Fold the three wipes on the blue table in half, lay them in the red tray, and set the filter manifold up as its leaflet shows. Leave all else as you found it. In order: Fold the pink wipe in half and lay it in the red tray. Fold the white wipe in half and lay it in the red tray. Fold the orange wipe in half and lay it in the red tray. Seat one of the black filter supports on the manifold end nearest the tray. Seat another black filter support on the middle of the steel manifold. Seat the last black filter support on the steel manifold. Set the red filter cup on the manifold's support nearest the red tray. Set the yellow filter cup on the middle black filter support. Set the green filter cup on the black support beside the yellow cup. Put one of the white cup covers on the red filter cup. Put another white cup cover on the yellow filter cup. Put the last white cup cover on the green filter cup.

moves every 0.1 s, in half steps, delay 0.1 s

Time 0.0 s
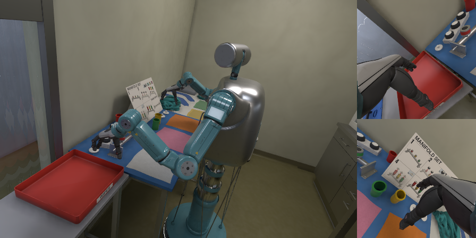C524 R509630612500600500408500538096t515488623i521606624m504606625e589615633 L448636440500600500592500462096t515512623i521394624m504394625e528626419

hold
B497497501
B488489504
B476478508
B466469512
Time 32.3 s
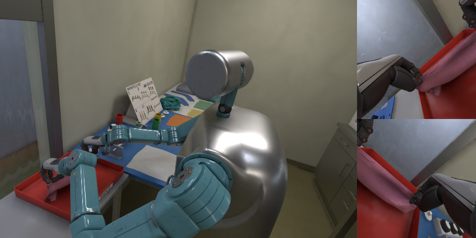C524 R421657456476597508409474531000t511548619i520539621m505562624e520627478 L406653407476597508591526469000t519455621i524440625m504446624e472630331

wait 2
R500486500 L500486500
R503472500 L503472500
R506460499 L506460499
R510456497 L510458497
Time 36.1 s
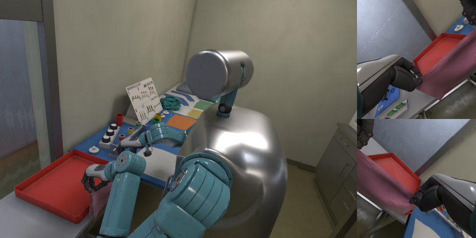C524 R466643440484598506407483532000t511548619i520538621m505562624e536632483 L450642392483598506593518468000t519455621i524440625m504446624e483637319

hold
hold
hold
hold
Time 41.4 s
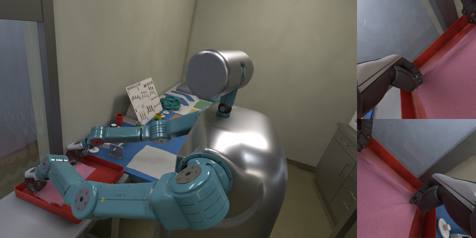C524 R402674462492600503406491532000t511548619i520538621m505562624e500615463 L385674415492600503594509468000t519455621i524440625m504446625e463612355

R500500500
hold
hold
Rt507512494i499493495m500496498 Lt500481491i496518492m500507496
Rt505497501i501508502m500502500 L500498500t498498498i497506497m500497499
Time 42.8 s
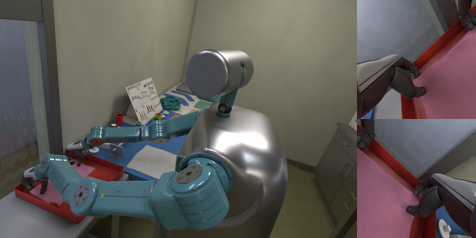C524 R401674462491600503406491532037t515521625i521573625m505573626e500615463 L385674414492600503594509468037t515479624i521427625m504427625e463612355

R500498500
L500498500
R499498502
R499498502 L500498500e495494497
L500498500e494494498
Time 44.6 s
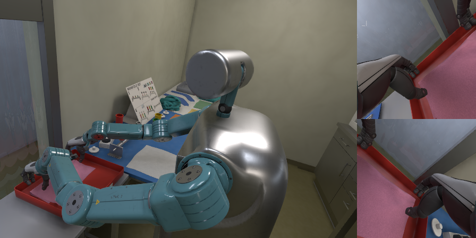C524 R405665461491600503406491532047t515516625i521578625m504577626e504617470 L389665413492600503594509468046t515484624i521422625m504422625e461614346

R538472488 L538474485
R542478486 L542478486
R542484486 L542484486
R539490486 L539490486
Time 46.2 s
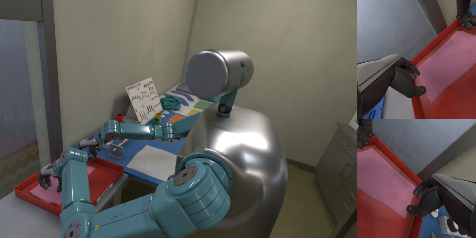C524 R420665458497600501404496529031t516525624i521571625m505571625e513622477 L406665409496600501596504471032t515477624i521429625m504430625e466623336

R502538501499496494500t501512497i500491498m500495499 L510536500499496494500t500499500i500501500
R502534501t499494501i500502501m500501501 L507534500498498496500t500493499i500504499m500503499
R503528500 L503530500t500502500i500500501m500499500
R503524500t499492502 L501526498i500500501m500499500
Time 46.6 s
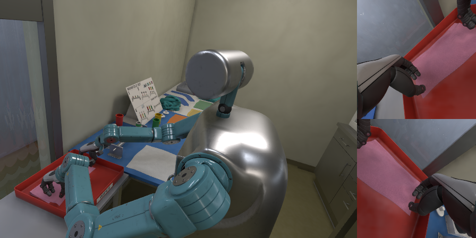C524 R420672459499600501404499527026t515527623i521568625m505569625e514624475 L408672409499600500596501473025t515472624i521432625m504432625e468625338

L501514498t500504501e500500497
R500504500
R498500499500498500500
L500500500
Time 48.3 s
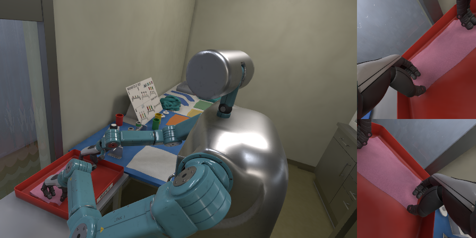C524 R420675458495600502404495526031t515523624i521570625m505570625e515625475 L408675409494600502596506474030t514476625i521431625m504431625e469626337

hold
L498508499t501499499
hold
Rt501503500i500498500m500498500 Lt500496500i500501500m500502500
Rt500505500i500496500m500495500 L500506500i500504500m500505500
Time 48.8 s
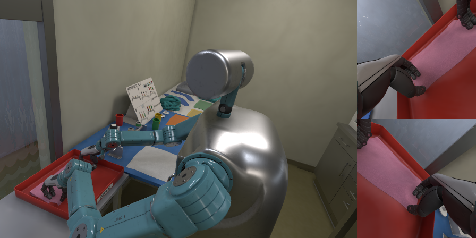C524 R420675458495600502404495526029t515524624i521569625m505569625e515625475 L408675409495600502596506473028t515475624i521431625m504431625e469626336

R500504503499502502500i500496500 L500504500
Rt500504500i500496500m500495500 Lt500496500i500504500m500505500
R500504500500500500500t500504500i500496500m500495500 Lt500496500i500504500m500505500
R500504500i500496500m500495500 Lt500496500m500505500
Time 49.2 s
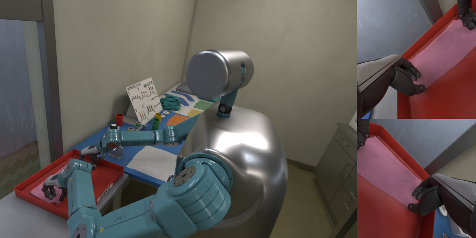C524 R420675458494600501404494527020t515529624i521564625m505563625e515625475 L408675409495600502596506473020t515471624i521436625m504437625e469626336

Rt500503500i500495500m500495500 Lt500496500i500504500m500505500
Rt500504500i500495500m500495500 Lt500496500i500504500m500505500
Ri500495500m500495500 Lt500495500i500504500m500505500
Rt500504500i500495500m500495500 Lt501495500i500504500m500505500
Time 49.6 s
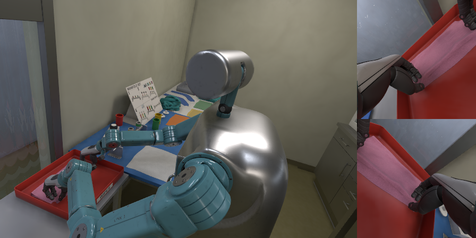C524 R420675458494600501404494526011t515532624i521559626m505557625e515625475 L408675409494600502596506473011t514467624i521440625m504442625e469626336

Rt500505500i500495500m499495500 Lt501495500i500504500m500505500
Ri500494500m499495500 Lt501495500i500504500m500505500
Rt500505500i500494500m500495500 Lt500495500i500505500m500505500
Rt500506500i500493499m500495500 Lt500495500i500505500m500505500
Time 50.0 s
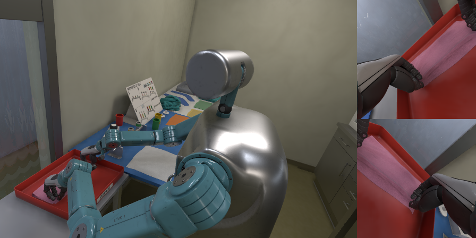C524 R420675458494600501404494526003t515535625i521554626m504552626e515625475 L408675409494600502596506473001t515463625i521444626m504448625e469626336

Rt500507500i500492498m500495500 Lt500494500i500505500m500505500
Rt500504499i500496499m500499499 Lt500492499i500506499m500505499
Rt501517494i499488495m501494497 Lt500496499i500507498m500501499
Rt503529487i497481491m501490494 Lt501489497i499507498m500505498
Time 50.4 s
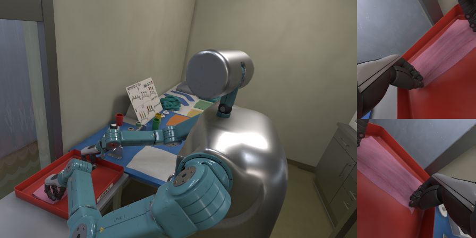C524 R420675458494600501404494526000t515536625i522551626m504550626e515625475 L408675409494600502596506473000t515462626i522448626m504449626e469626336

Rt504537482i496475487m501487493 Lt502477491i498514495m501509496
Rt505531485i496479489 Lt504466484i497520490m501513494
Lt505462481i497522488m501514492
Rt505527486 Lm500514492
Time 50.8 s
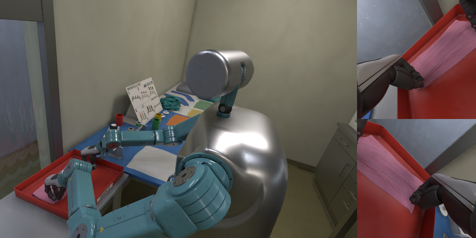C524 R420676458495600501404494526000t514545623i522548625m505546624e516626475 L408675409494600502596506473000t515461625i521450625m507451626e469626336

L501508498i497521489
Lt506469484i498518491
hold
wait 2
Li498519490
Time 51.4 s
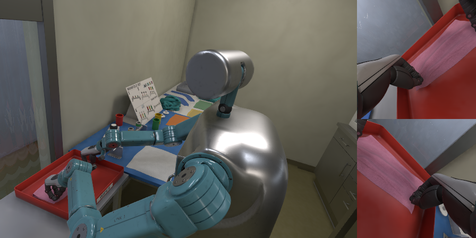C524 R420676458495600501404494526000t514545623i522548625m505546624e516626475 L408675409494600502596506473000t513455623i521452625m505452625e469626336

R500500500 L500504497
R500496500 L500500497
R499492502 L500494497
R497488500 L500490497
R498484499 L500486500
R500484500 L500484500
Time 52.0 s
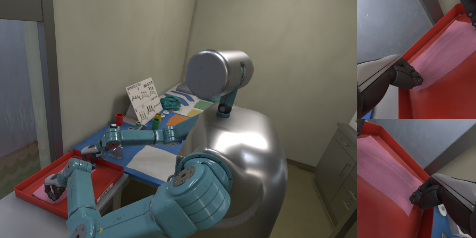C524 R420673458495600501404494526000t514545623i522548625m505546624e515625476 L408673408495600502596506473000t513455623i521452625m505452626e469626336

R500486500 L499486502
R500490500t502504499i499498499m499502500 L499488502
R500492500 L502492501
hold
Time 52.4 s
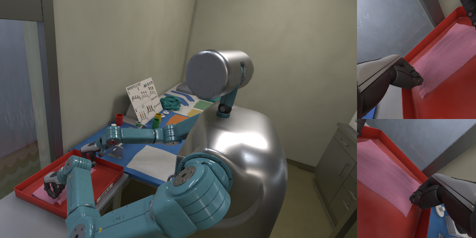C524 R420671458495600501404494526000t514544623i522550625m505548624e515625476 L408671409495600502596506473000t513455623i521452625m505452626e468625336

Rt503516493i498488494m500496497 L500500500t503496499i500501499m500500499
Rt502511495i499491496m500497499 Lt502497499m499499499
Rt502505498i499495498m500499500 Li500501499
Rt501498500i500499500m500502501 Lt502494497i500504499
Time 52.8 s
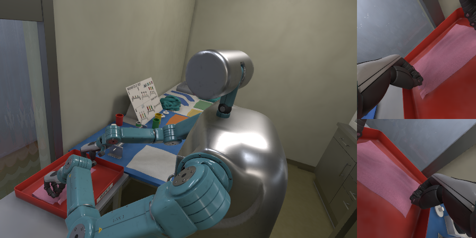C524 R420671459495600501404494526000t514545623i522550625m504548624e515624476 L408671409495600502596506473000t513456624i521450625m504450626e468625336

Lt501497499i500502500m500500499
Lt501499499i500501500m499500500
Lt501500499
Rt500495500i501504500m499506501 Lt501505500i501495501m499495501
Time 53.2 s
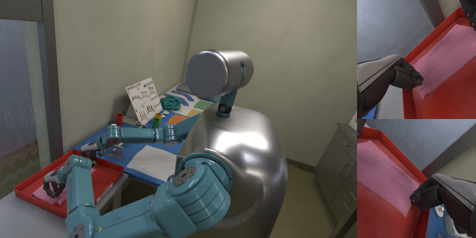C524 R420671459495600501404494526000t514543623i522551626m504550625e515624476 L408671409495600502596506473000t513456624i522450626m503449625e468625336

R498500499t500481501i501518502m499517502 Lt501518502i503480503m500482502
R497500500t500469501i501528502m499528502e495494504 L497500500t501530501i503465503m499470501
R497498500t500471501i500530500m501528500 L497498500t501530500i501468500m501476500
R497498500i499519498 Lt501519499i499478498m501483499
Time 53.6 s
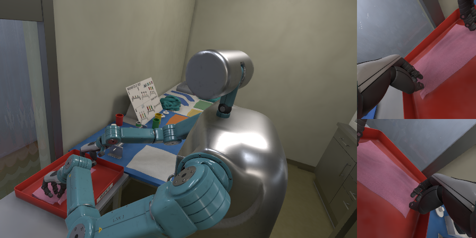C524 R420671459495600502404494526034t514521624i523571628m503571627e515624477 L407671409495600502596506473034t514478625i524430629m502428627e468625336

R496498499498500499500 L499498502498500499500i498491496m502492499
R496498499t501498500i499502499 L497498500i498497498m501496499
R496498499 L496498502
R497498500501500498500 L497498500501500498500
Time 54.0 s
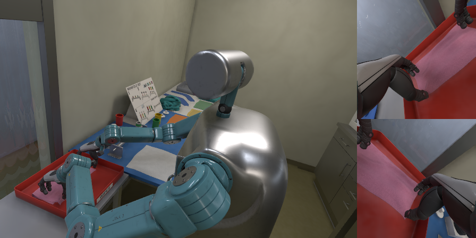C524 R419670458495600501404495527060t514509624i522584626m504584626e514623476 L407670409495600501596505473060t514491624i522416626m504416626e468625337

R497498500t501501500i499499500 Lt501499500i499501499
R497498500 L497500500
R497498500498500499500 L497500500498500499500
R497498500 L497498500
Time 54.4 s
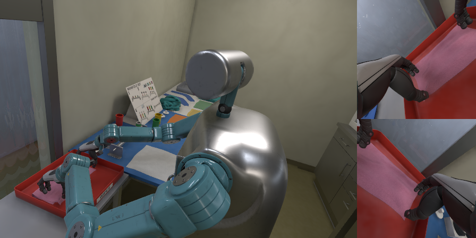C524 R418670459496600501404496526059t515510624i521583626m504584626e513623476 L407670409496600501596504473059t515490624i521417625m504416625e467624337

hold
R498500499
hold
hold
R498504499 L499504502
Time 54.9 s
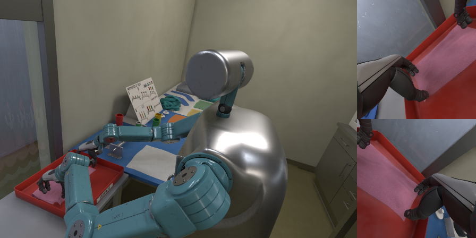C524 R418670459496600501404496527059t515510624i521583626m504584626e513622476 L406670409496600501596504473058t515490624i521417625m504416625e467624337

R497508498 L497508500
R498514496501500498500 L496514502
R496516495 L496516502
R496518495 L496518502
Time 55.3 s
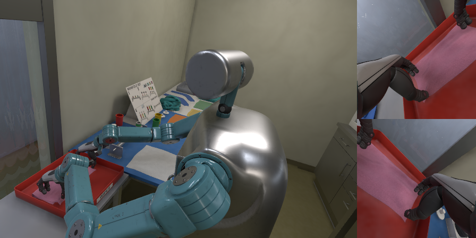C524 R417672458497600501404497527059t515510624i521583626m504584626e512623474 L406672409496600501596504473058t515490624i521417625m504416625e467624338

R496518495 L496518502501500498500
R499516494 L496516502
R498512496 L497510500
L497506500
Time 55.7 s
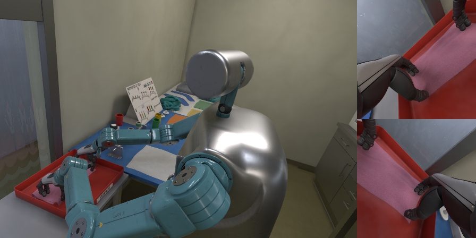C524 R417675457497600501404497527059t515510624i521583626m504584626e511623473 L405675410497600501596503473058t515490624i521417625m504416625e468624339

hold
hold
Rt500503500i500498500m500497500 Lt500496500i500503500m500503500
Rt500508500i500492500m500491500 Lt500491500i500509500m500508500
Rt500512500i500488500m500488500 Lt500487500i500512500m500512500
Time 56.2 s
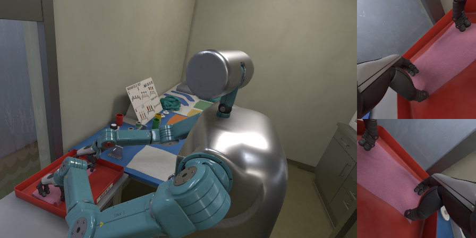C524 R417675457497600501404497526057t515511624i521582626m504583626e511623472 L405675410497600501596503473056t515489624i521418625m504417625e468624340

Rt500512500i500488500m500487500 Lt500488500i500511500m500512500
Rt500510500i500494500m500494500 Lt500495500i500503500m500501500
R500504500t500503500i500495500m500495500 Lt501484497i500510498m500505499
Rt500503500 Lt502472492i500518495m501509497
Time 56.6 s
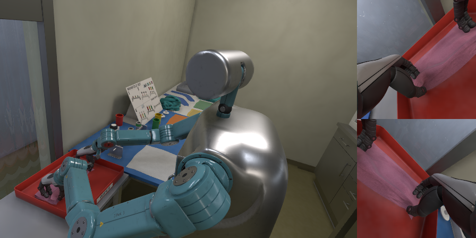C524 R417675457497600501404497526033t515523625i521570626m504570626e511623472 L405675410497600501596503473035t515478624i521429625m504427625e468624340

Rt501505499i500495499m500496499 Lt503470490i500519494m501511497
Rt502518495i500487496m500493497 Lt502478491i499515495m500511497
Rt503528491i499481494m500489496 Lt501492497i499508498m500506499
Rt502521494i499487496m500492498 Lt500499501i500504500m500502501
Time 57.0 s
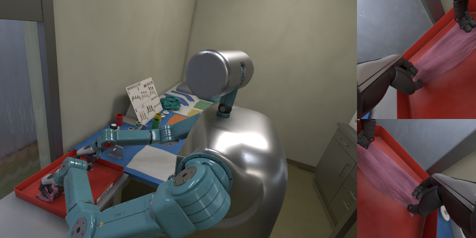C524 R417676457497600501404497527008t517537621i521557623m504563623e511623472 L405676410497600501596503473003t516458619i520441622m504438623e468624340

Rt500506499i500496500m500496500 Lt500502502i500503501
Rt499499501i500499500 Lt500504502i500502501
Rt499497501i500499500m500500501 Li500501501m500501501
Rt499496502i500500501 Lt500503502
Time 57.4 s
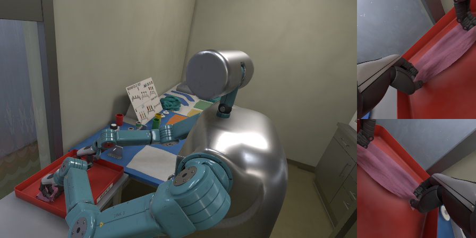C524 R417676457497600501404497527003t516540621i521557623m504559623e511623472 L405675410497600501596503473007t516462622i521442624m505438624e468624340

Rt499496502i500501501m500500501 Lt499503501i500499500
Rt500496501
Rt500498501i500501501 Lt500502501
Rt500498501m500500501 Li500500501
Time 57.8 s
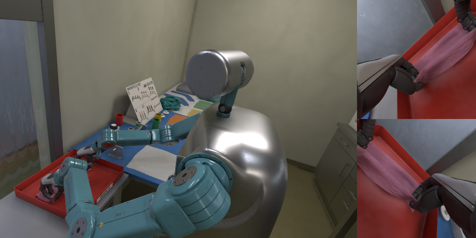C524 R417676457497600501404497527008t516535623i521557624m504559624e511623472 L405675410497600501596503473010t515465623i521441624m505439624e468624340

Rt500498501 Li500500501
Lt500501500
Rt500499500m500499500
Lm500501501
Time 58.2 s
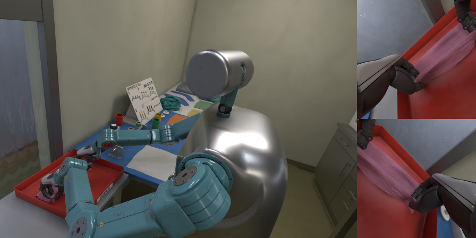C524 R417676457497600501404497527010t515533624i521558625m504559625e511623472 L405675410497600501596503473011t515467624i521442625m505440625e468624340

hold
R500500500 L500500500
R500498500 L500498500
R500494500 L500496500
R500492500 L500492500
hold
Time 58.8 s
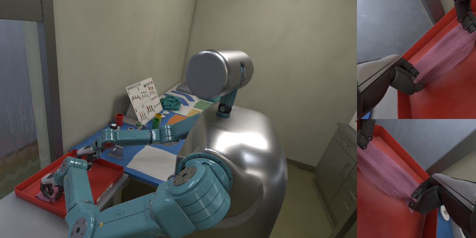C524 R417675457497600501404497527010t515533624i521558625m504558625e511623473 L405675410497600501596503473011t515467624i521441625m505440625e468624339

hold
hold
Rt500502500i500498500 Lt500497499i500501499m500501499
Rt501512497i500492498m500496499 Lt501488496i500508497m500504498
Rt502522492i499486494m501493497 Lt502477492i500514495m500507497
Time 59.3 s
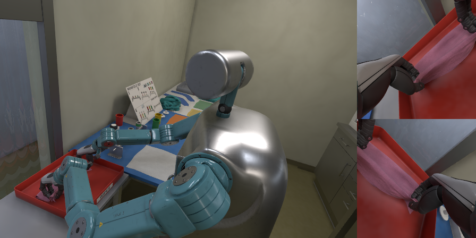C524 R417674457497600501404497527009t515534624i521557625m504558625e511623473 L405674410497600501596503473009t516466623i521442625m505441625e468624339

Rt503528487i499482491m501490495 Lt503473488i499517492m500509496
Rt503525488i499483492m501491496
Lt503476488i499517492m500509496
Rm500492497
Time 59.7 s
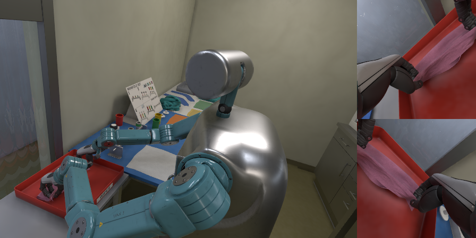C524 R417674457497600501404497527000t515540622i519555624m505555624e511623473 L405674410497600501596503473002t515460622i519444624m504443624e468624339

Rt504525488i501481491m500492496 Lt504476489i500518492
Rm500491496 Lt503475488i497518492
Rt504526488 Lm501510496
Li498519492
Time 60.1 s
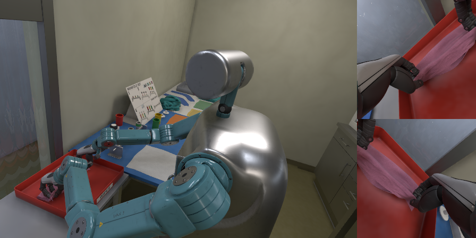C524 R417674457497600501404497527000t517539622i523554624m505554624e511623473 L405674410497600501596503473001t515460622i519444624m504443624e468624339

Ri496481492 Lt504475488
hold
Rt502527487i496481491m500490495 Lt504474488i503520491
Ri495481491 Li503520491
